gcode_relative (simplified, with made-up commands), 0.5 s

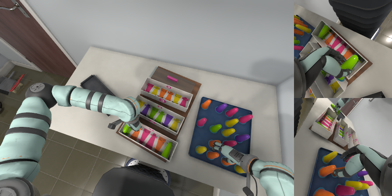R 350 -289 117, 2 2 -100, 57 82 3, 38, tips 12 14 104, 18 65 106, 4 65 105. L 354 133 112, 9 56 -82, 19 80 57, 23, tips 13 -21 104, 18 -56 105, 3 -57 105. Base. Camera 237 -29 760, 39 17 -91, 31 -95 -5

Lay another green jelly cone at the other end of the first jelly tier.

T1 G91 G1 X-2.1 Y-4.4 Z-4.5 A-1.0 B0.9 C0.5 S38.7
T2 G91 G1 X-3.2 Y5.6 Z-3.9 A0.8 B-0.7 C-1.2 S8.3
